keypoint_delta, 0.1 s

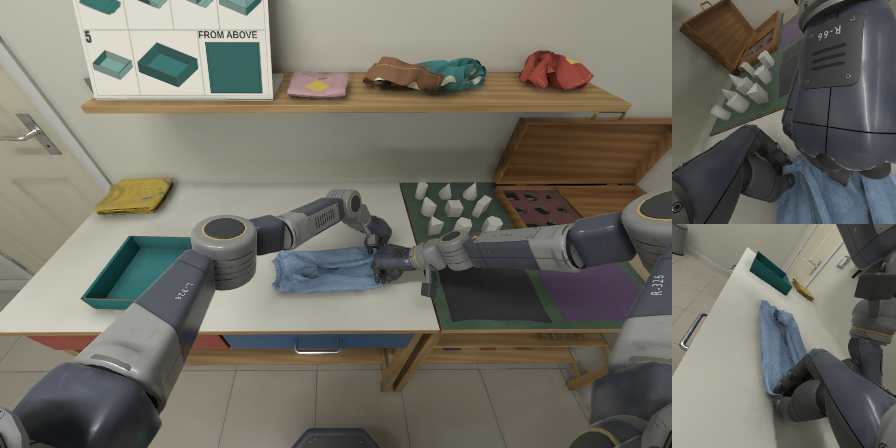R 121 627 397, -14 99 7, -90 -16 41, 0, tips 14 37 125, 21 50 126, 4 48 126, -12 47 121, -28 49 109. L 117 628 499, -5 100 -2, -91 -5 -41, 1, tips 14 -35 124, 20 -52 125, 4 -50 126, -13 -46 122, -27 -49 110. Base. Head 0 46. Camera 1444, 0 72 70, 100 0 0

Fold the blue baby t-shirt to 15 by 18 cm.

R500500500500500500500500500t503526489i499486494m501493496r500500500l500501501 L500500501504501501496500498t503476490i499512495m500508496r500500500l500500500 B500500500 E500499
